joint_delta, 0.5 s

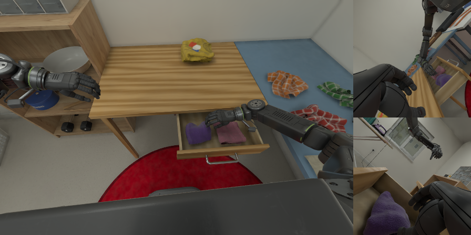R joints 33 58 -61 83 143 -61 -107, 423 -208 754, 1 52 -85, 2 85 52, 41, tips 13 13 104, 18 67 105, 3 67 105, -10 67 103, -23 69 92. L joints 72 75 -74 100 -34 66 96, 451 245 982, 8 -43 -90, 5 90 -43, 31, tips 13 -18 104, 18 -61 105, 3 -61 105, -11 -61 102, -23 -63 91. Torso joints 671. Base. Head -6 57. Camera 122 -7 1331, 54 -5 -84, -10 -100 0

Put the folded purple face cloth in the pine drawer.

R488463510428519460454502t500499500i500500500m500500499r500499500l500500500 L500500500500500500500499t500500500i500500500m500500500r500501500l500500500 B500500500 E500499
